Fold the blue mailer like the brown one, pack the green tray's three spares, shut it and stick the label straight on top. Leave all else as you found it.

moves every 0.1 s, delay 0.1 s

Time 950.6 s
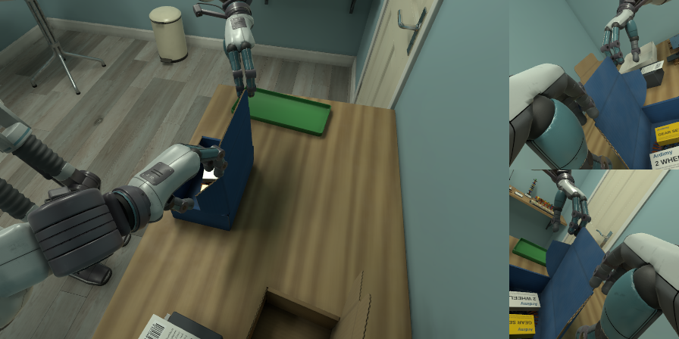C551 R471623336525590537562456565060t522518653i530598654m506598654e341598256 L490621415507590456472544586060t521482653i530402655m505402655e409580548

R505506490513520516500e492490494 L509506507495480520500
R509507491515520515500m499500500e495495496 L512507505493480519500
R512508491515519513500e496499498 L514507503492480518500
R512509492516519513500 L514509502491481518500
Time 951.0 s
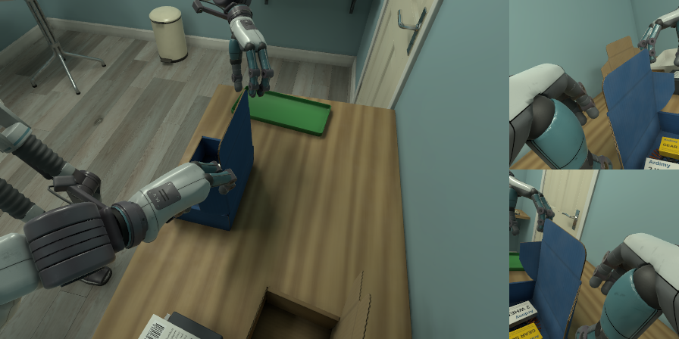C551 R474627332517586549586463535060t522518653i530598654m506598654e339596254 L494624417495586449437537568060t521482653i530402655m505402655e408577549

R512506492516520512500 L515506502491481518500e502490500
R512509492516520513500 L513510502491481519500e504488499
R512509493516519513500 L514508502491480518500
R512511493516519512500 L513511501491481517500
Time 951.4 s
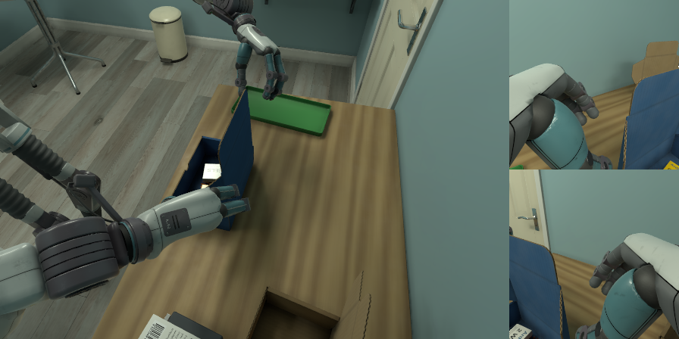C551 R480629330518575564597476501060t522518653i530598654m505598654e339596254 L500627417489575435413524543060t521482653i530402655m505402655e410573549

R511514494515518511500 L513513501491482517500
R508524497511514509500 L508525499494486513500
R504535502506508505500 L504535498497492507500e509500490
R502530503 L501530498
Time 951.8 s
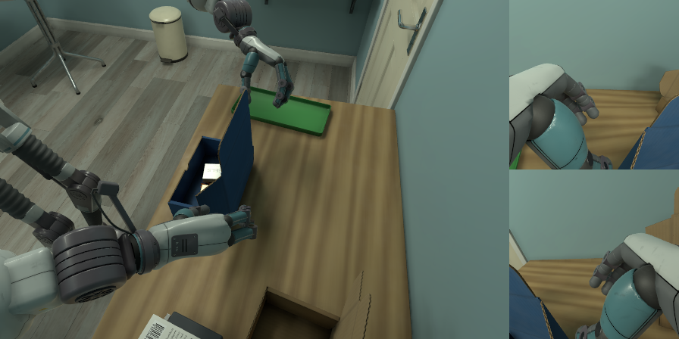C551 R483639329522566571597490479060t522518653i530598654m505598654e339599255 L503636416489567426403510523060t521482653i530402655m505402655e413570546

R501515501 L501514499
hold
L499499501
L499500501500499500500
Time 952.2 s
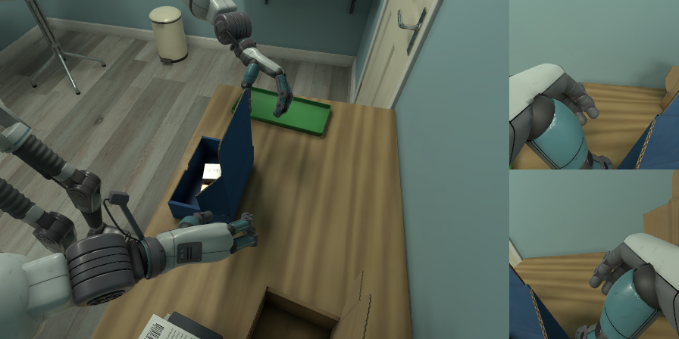C551 R483642329523566571597490478060t522518653i530598654m505598654e339601256 L503640416490567426403510522060t521482653i530402655m505402655e413571545

hold
R500500500
R499499500
hold
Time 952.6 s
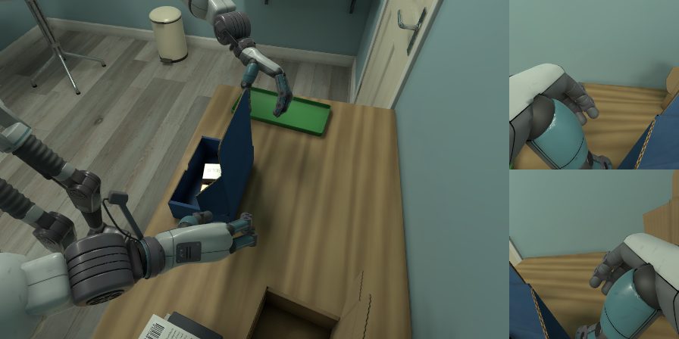C551 R483642329523566571597490478060t522518653i530598654m505598654e339601256 L503640416490566426403510522060t521482653i530402655m505402655e414571545

hold
hold
hold
R496500505500502501500t500502500i500498500m500498500 L499500493500502501500t500497500i500503500m500503500
R492500510501503502500t500505500i500495500m500495500 L496500487500503501500t500495500i500506500m500505500
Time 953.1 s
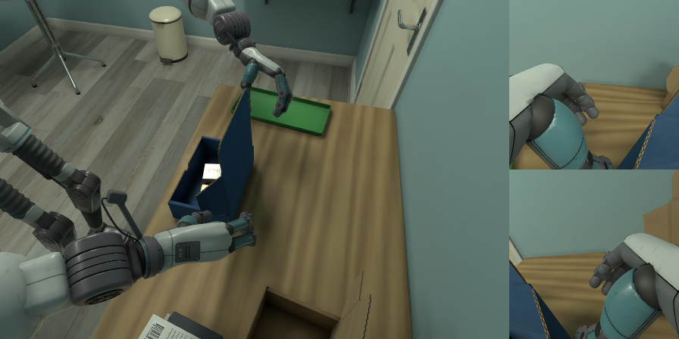C551 R483642329523566571597490478059t522518653i530598654m505598654e338601256 L503640416490566426403510522060t521482653i530402655m505402655e414571545

R492501514 L492500484500503501500t500495500m500505500
R495501516500501500500t500504500i500495500m500495500 L490500486t500496500i500506500m500505500
R495500517t500503500i500496500m500495500 L489500488t500496500i500506500m500505500
R495500515t500503500i500496500m500495500e501502501 L489501490t500496500i500506500m500505500e501499499
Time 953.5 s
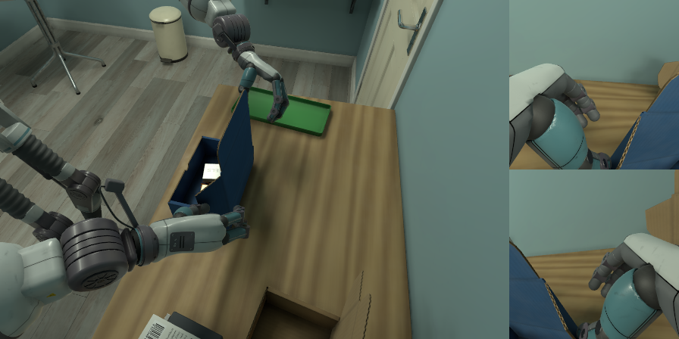C551 R480642335524566571597492475048t522523653i530592654m505592654e338603256 L500640410487566426404508525047t521477653i530409655m506408655e416571543

R495501513t500503500i500496500m500495500 L489502492t501496500i500506500m500505500e499505500
R496500512t500503500i500496500m500495500 L491501492t501496500i500506500m500505500e497510501
R497501512t500503500i500496500m500495500 L493500492t501496500i500506500m500505500e497512501
R498501513t501503500i500496500m500495500 L493500491t501496500i500506500m500505500e498512500
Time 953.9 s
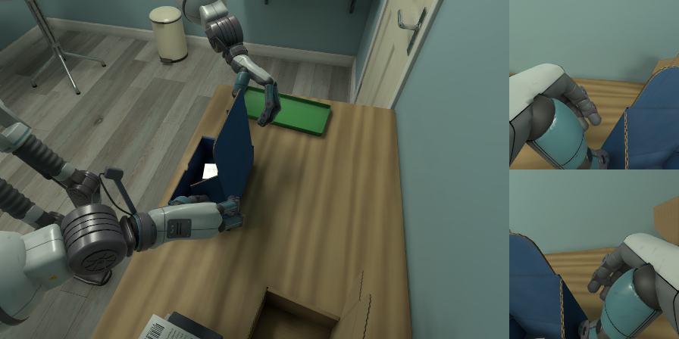C551 R478642340524566571596491475039t520527653i530587654m505585654e338604257 L496640406487566426404508525035t520471653i530417655m506415655e415574543

R500501515t501503500i500496500m500495500 L493500487t501496500i500506500m500505500e500514497
R503499517t501503500i500496500m500495500 L494500483t501495500i500507500m500505500e501516494
R506499517t501503501i500496500m500495500 L497500482500499500500t502496500i500507500m500505500e504515491
R508499516t502503501i500496500m500495500 L500500482t502496500i500507499m500506499e505512490
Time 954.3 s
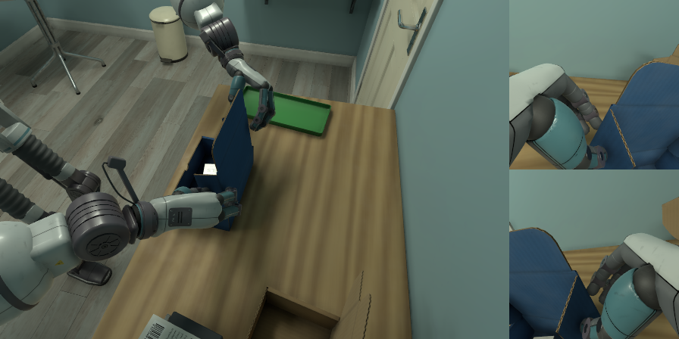C551 R478642347524567571597492475029t519530652i530582654m505579654e341607260 L493640401487566427404508525022t519466653i530425655m506421655e416579541

R508500512t502504500i500496500m500495500 L501501484t502496500i500507499m500506499e506509490
R508499509t502499500i500496500m500495500 L503500487t502501500i500501499m500505500e505506492
R507500506t502498500i500496500m501500500 L503500491m500504500e504505494
R506499504i500496500m500501500 L502500493m500504500e503504495
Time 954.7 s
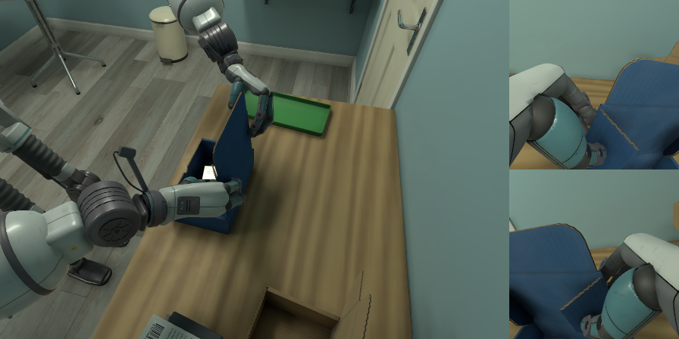C551 R482642352524566571597492475023t520531653i530577654m505574655e344609262 L494640395487567426403508525016t520465653i530429655m506428654e418582538

R504499503i500496500 L501500495t502499500m501500500e502503496
R502500502i500496500 L501500497t502493499i500503499m500500499e501502498
Rt502508499i500498499m500498499 L501500499t502488498i500506499m500502499e500502499
Rt502513498i499496498m500496499 Lt503485496i499508497m500504498e500501500
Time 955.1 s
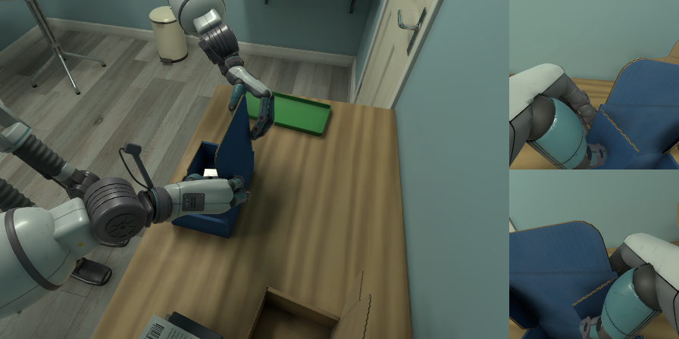C551 R483642352524566571597492475024t520529653i530574655m505575655e345610263 L494640394487567426403508525015t520464653i530429654m506428654e418582536

Rt502517497i499493497m501495498 Lt502487497i499508497
Rt501512497i500492497 Lt502491498m500505499
Rt499504499i500494499m500496499 Lt501495499i500505499m500503499
Rm500498500
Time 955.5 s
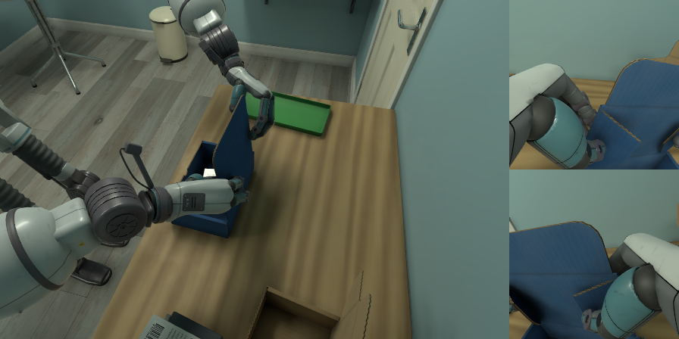C551 R483642353524566571597492475007t522542651i530569653m506570653e346610263 L494640393487566426403508525007t521459652i529432653m506431654e418582536

Rt499499500 Lt500494499m500503499
R500500500t499502500 Lt500493499i500505499
Rt499500500i500499499m500501500
Ri500498499m500499500 Lt500492498i500505498m500503499
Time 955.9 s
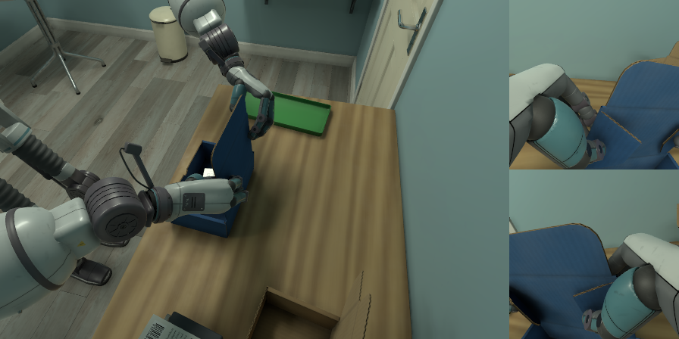C551 R483642353524566571596492475008t521540652i530568653m506569653e346610263 L494640393487566426403508524007t521460653i530433654m506432654e418582536

Rt499501500i500498500
hold
Rt499503500i500497500m500499500
Rt499504499i500496499m500498500
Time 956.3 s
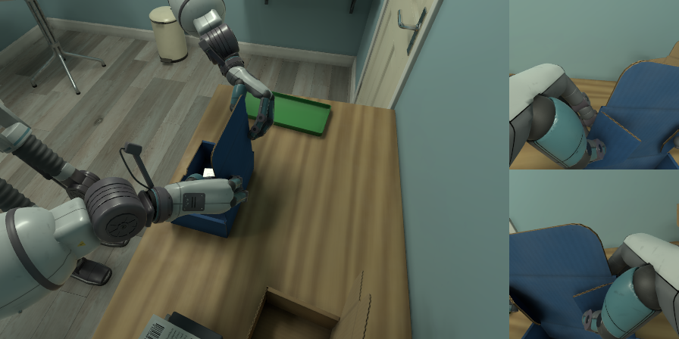C551 R483642353524566571596492475008t521540652i530568654m506569653e346610263 L494640393487566426403508524006t521459653i530433654m505432654e418582536

Rt499506498
Rt499505499i500496498m500498499
Rt500508498i500494497m500497498 Lt500488497i500508498m501505499
Rt500509497i500493497 Lt500487496m501505498
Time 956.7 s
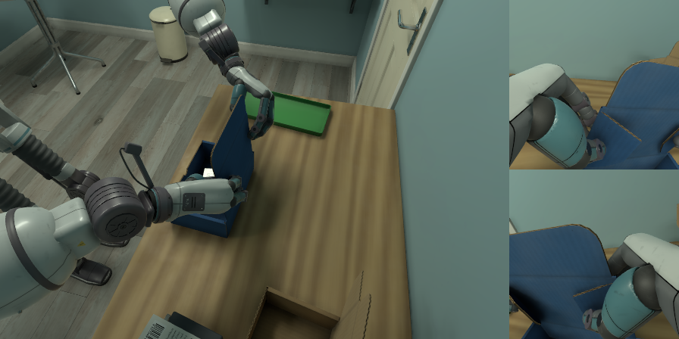C551 R483642353524566571596492475006t521541652i530567653m506568653e346610263 L494640393487566426403508524006t521459653i530433654m505432654e418582536

Rt500510498i500492498m500496499 Lt500487496i500509497
Lt500487497m500505498
Rm500496499 Lt500488497i499508497
Rt500512497i499492497m500494498
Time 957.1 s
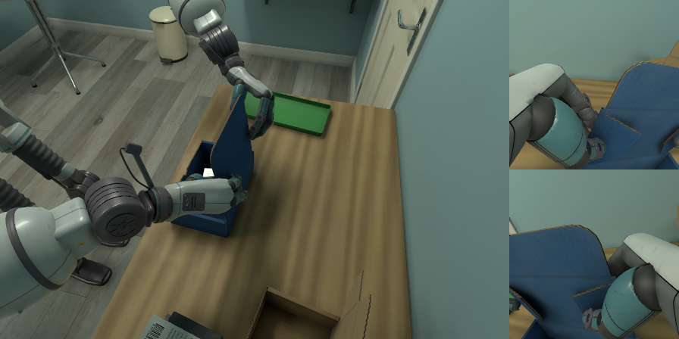C551 R483642353524566571596492475005t521541653i530566654m506567654e346610263 L494640394487566426403508524001t521456652i530435654m506434654e418582536

Lt500488496i499508497m500505498
Rt500514496i499491497
Rt500516495i499489496m501494497
Rt500518494i500488495m501493496
Rt501519494i500488495
hold
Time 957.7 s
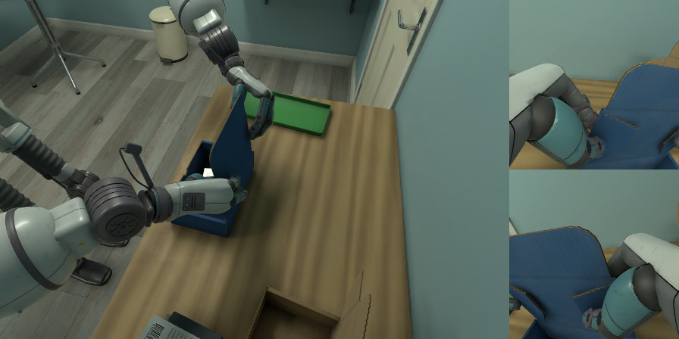C551 R483642353524566571596492475004t520541653i530566654m506566654e346610263 L494640394487566426403509524000t521456652i529436654m505435654e418582536

Rt500517495i499490496m500493497
Rt500519494i499489495
hold
L499499500
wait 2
L500499500t499488496i500508497
hold
Rt500516495i499490496 Lt499490497i500507498m501504499
Rt500507499i500496499m500497499 Lt500496499i500503499m500502500
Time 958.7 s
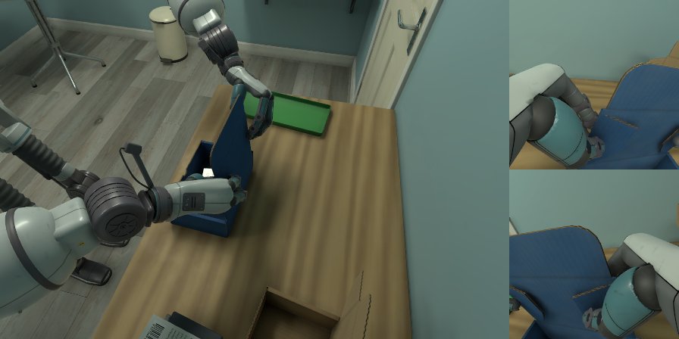C551 R483642353524566571597492475004t520541653i530566654m506566654e346610263 L494640393487566426403508524000t520456652i530436654m506435654e418582537

Rt500499500i501500500m500501500 Lt501500500i499500500m500499500
Ri500501500 Lt500500499i500499500
Rm500501500 Lt500500499m500499499
Rt500499500i500501500m500501500 Li500499499m500499499
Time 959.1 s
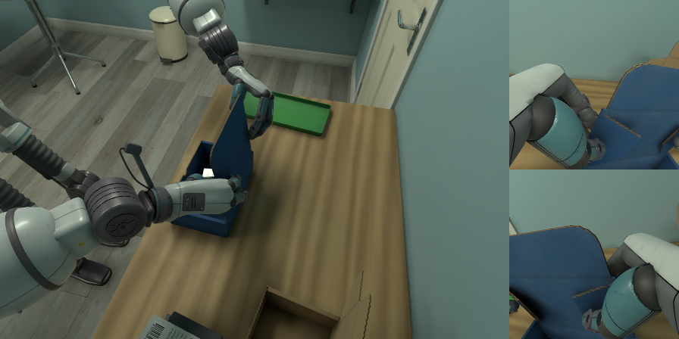C551 R483642352524566571597492475008t520539653i530567654m506568654e346610263 L494640394487566426403508524006t519460653i530434654m505433654e418582537

Rt500498500i500502500m500502500 Lt501500500i500498499m500498499
Rt500494500i500508500m500508500 Lt502504500i500492499m500493500
Rt501491500i500515500m500516500 Lt502509501i500485500m500487500
Rt502487499i500520499m500515500 L500500500t503514500i500481499m500484500
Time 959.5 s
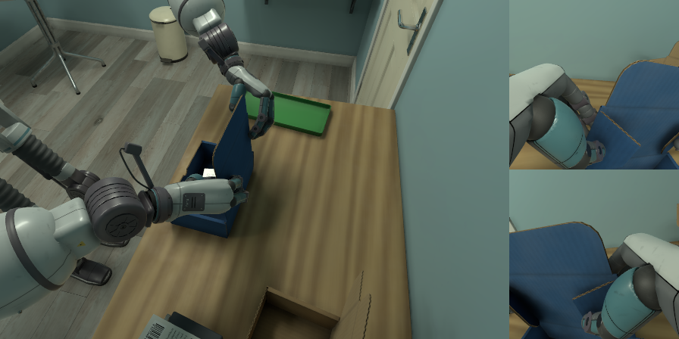C551 R483642353524566571597492475023t520533653i530576654m506576654e346610263 L494640394487566426403508524018t520464653i530425653m505425654e418582537

Rt502485499i500514500m500513500 Lt502516500i500485501m500487501
Rt502484499i500510500m500510500 Lt502517499i500490501m500489501
Rt501484499i500508501m500510500 Lt502517499i500492501m500490500
Rt501485499i500509501m500511500 Lt501517499i500491501m500490500
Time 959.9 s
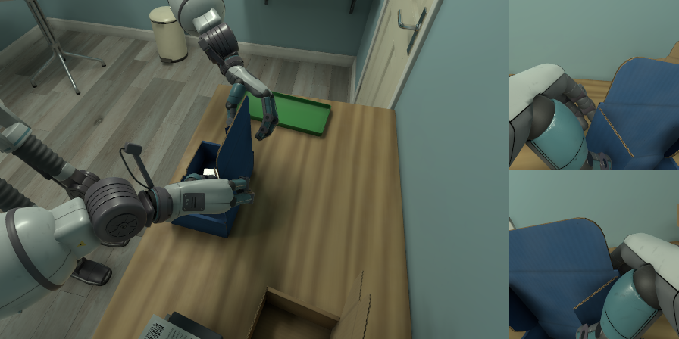C551 R483642353524566571597492475058t522513652i530593654m505592654e346610263 L494640394487566426403508524055t522484652i530408654m505409654e418582537

Rt500485499i500510500m500511500 Lt501517499i500490500m500489500
Rt500486499i500511500m500511500 Lt499509500i500489500m500489500
Rt499496501i500511500m500511500 Lt499503501i500489500m501489500
Rt499500502i500511500m500511500 Lt499501501i500489500m501489500
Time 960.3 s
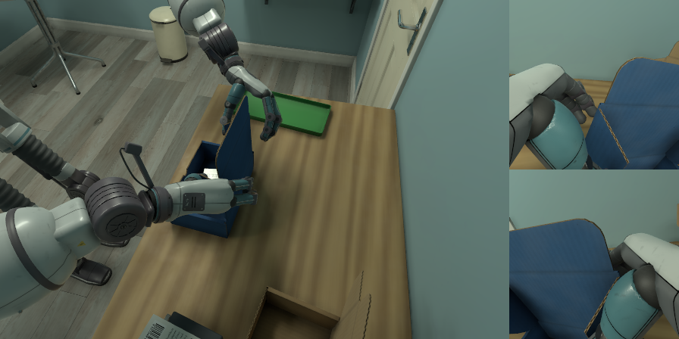C551 R483642353524566571597492475089t522497651i530606655m505606654e346610263 L494640394487566426403508524084t522499652i530395655m506395654e418582537

Lt499502501i500492500m500491500
Lm500495500
Li500498500
R500500499500500498500 L500500501500501498500
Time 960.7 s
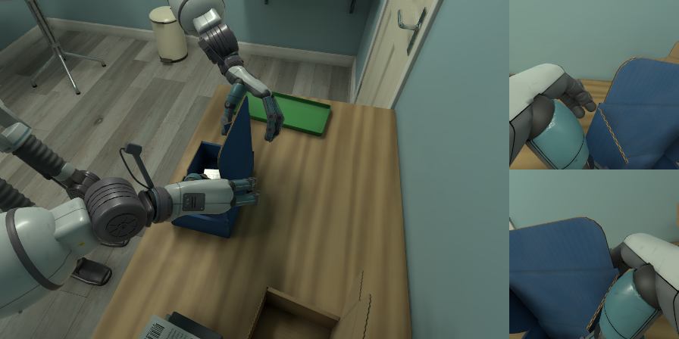C551 R483642353524566571597492475095t521498653i530613655m505614654e346610263 L494640394487566426403508524094t521501653i530387655m506386654e418582537

R500500498499501496500 L501500502499502495500
R498500496499501496500 L500501504
R496500495 L499501505
R494500492 L499499506
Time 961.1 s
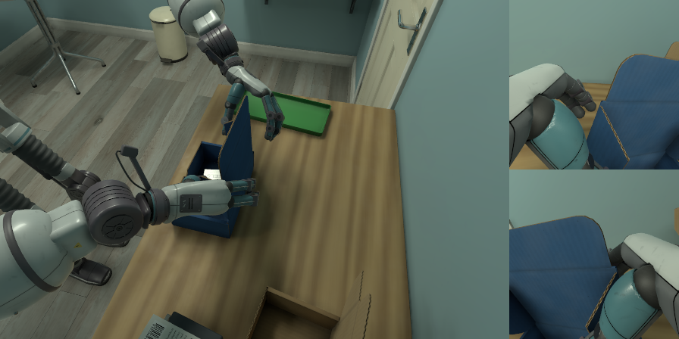C551 R482642351528566570596487475094t521499653i530613654m505614654e343611262 L494640395489566426404513526094t521501653i530387655m506386654e417583538

R492501489 L498500507
R491501485t500501500 L498501507
R491501484t500502500 L498501508
R491501483t500502500 L499500508t500499500
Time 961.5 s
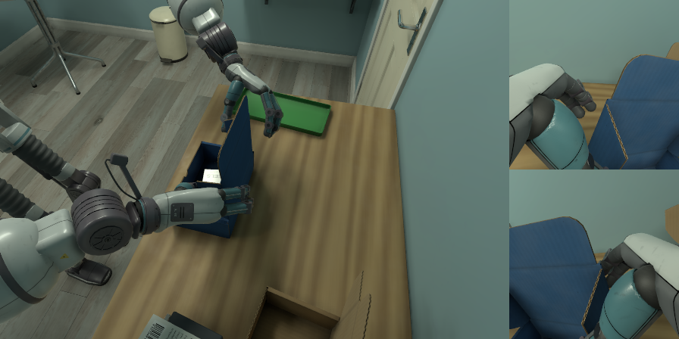C551 R479642345528566570596487474093t521500653i530613654m505614654e338608259 L493640398489566426404513526094t521501653i530387655m506386654e416582540

R492501482t500502500 L500500508t500498500
R494500482t500502500 L501501509t500497500
R496500480e492485491 L503500511
R501497472502501503500e496478490 L510486517500500499500e498481507
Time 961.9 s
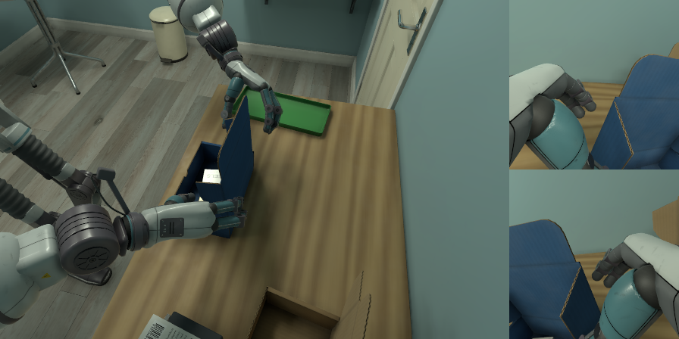C551 R476643338528566570596487475091t522502653i530613654m505614654e334603255 L494640402489566426404513526091t521498653i530387655m506386654e414579542

R508492462504502506500 L516469522501501498500e497473510
R512495469507502512500 L509462520506504493500e494474512
R513503485510503518500 L493466513511507487500e491479513
R514506498512504521500 L483472508514509483500
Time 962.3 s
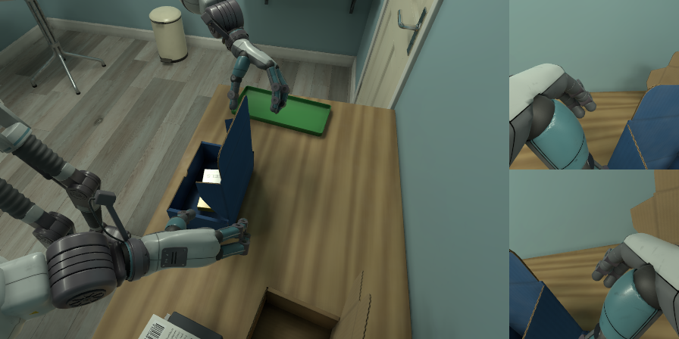C551 R480641326520562576595505471091t522502653i530613654m505614654e337596254 L496627410493573432408521532091t521498653i530386655m506386654e412569547

R513507501512504522500 L478476505515509482500
R513507501512504522500 L476479503515509482500
R513506501512504522500 L476479502514510482500
R512507502513505522500 L475480501515510483500
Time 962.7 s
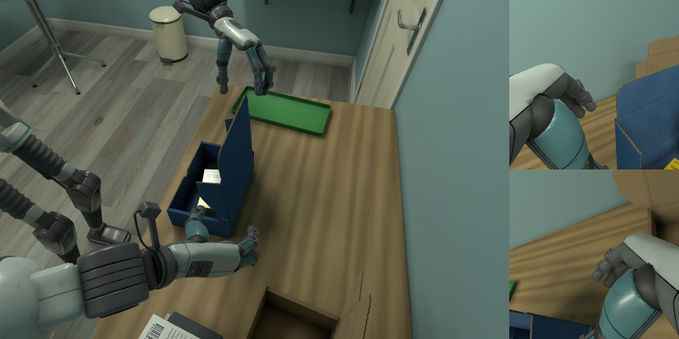C551 R485644327506550586586541470091t522502653i530613654m505614654e348598258 L487618413507586450421535550091t521498653i530386655m506386654e407565553

R512508503513505522500 L474481500515509483500
R512509506512504522500 L468484494514508484500
R511510510512504522500e528502516 L462489487513507485500e500496500
R510511514512504522500e527502517 L460500477509503490500e508504493
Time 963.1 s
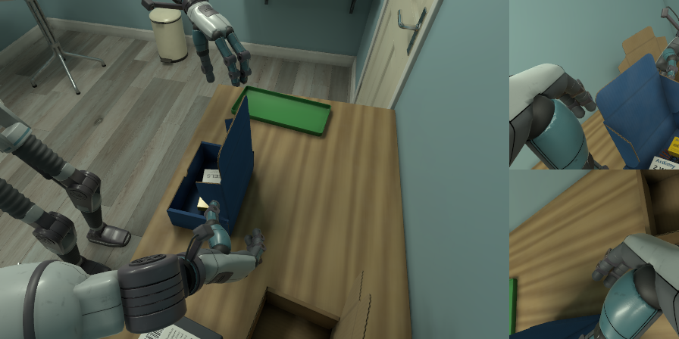C551 R489647330498533594565572476091t522502653i530613654m505614654e359600265 L475612411524591467437541566091t521498653i530386655m506386654e405562555

R509511517512504521500e526505519 L460510469504499496500e516514484
R508513523512504521500e525508521 L461516464501497499500e521521478
R508514528512504521500e525509522 L464516465500496500500e523522474
R508513533511504519500 L475511476
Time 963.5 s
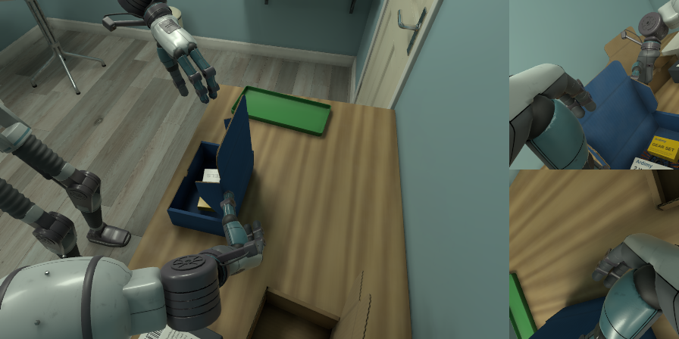C551 R492651340497513599538592489091t521502653i530613654m505614654e370603274 L458617398529591471436541566091t521498653i530386655m506386654e413569546

R507511537509503516500 L490504490500499500500
R506507539505502510500
R506506537
R504504524
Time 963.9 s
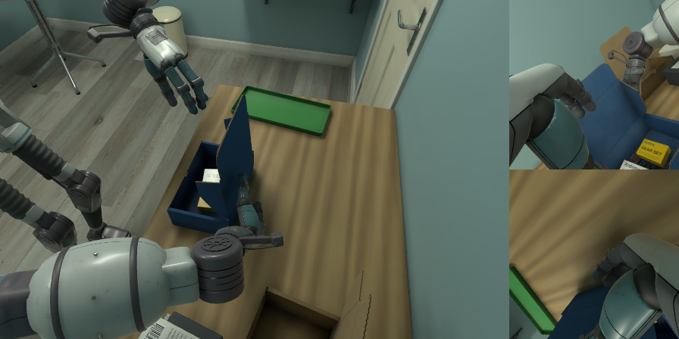C551 R495655356499504600523597496091t521502653i530613654m505614654e377607282 L456618395529591471436541565091t521498653i530386655m506386654e415571544

R502501509 L500500500
hold
hold
hold
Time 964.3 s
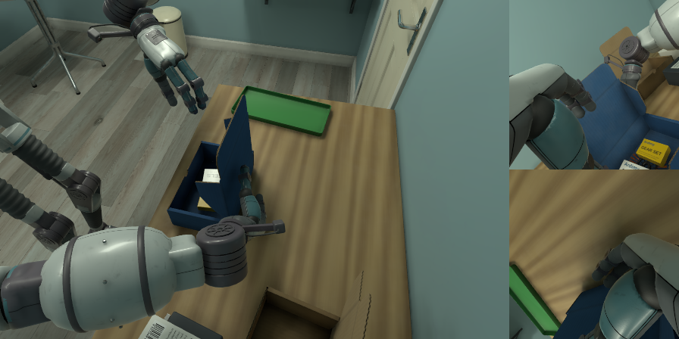C551 R496655358499504600523597496091t521502653i530613654m505614654e378608283 L456618395529591471436541565091t521498653i530386655m506386654e415571544

hold
hold
hold
R499500500
